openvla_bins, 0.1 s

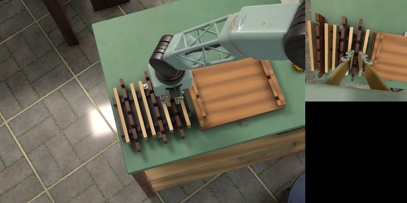R 68 -9 1401, 7 34 94, 96 -26 2, 18. Camera 2228, -7 -34 -94

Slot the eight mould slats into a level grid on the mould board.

128 128 128 128 128 128 0
